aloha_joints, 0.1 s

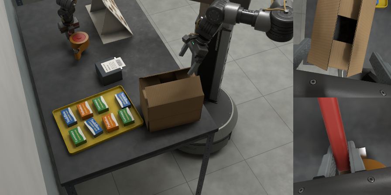R joints 65 79 -125 65 -38 7 -145, 235 -776 62, -12 -16 -98, -78 63 -1, 22. L joints 93 14 -91 115 -71 -16 134, 482 -9 328, 25 -34 -91, -81 -58 0, 110. Torso joints 872. Base. Camera 1554 243 1397, -59 -25 -77, -36 93 -2
[1.622, 0.242, -1.592, 2.001, -1.236, -0.271, 2.346, 1.00, 1.133, 1.380, -2.176, 1.138, -0.669, 0.121, -2.538, 0.20, 0.872, 0.000, 0.000, 0.000]

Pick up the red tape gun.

[1.619, 0.242, -1.590, 1.994, -1.231, -0.271, 2.339, 1.00, 1.133, 1.452, -2.103, 1.218, -0.630, 0.162, -2.336, 0.00, 0.873, 0.000, 0.000, 0.000]
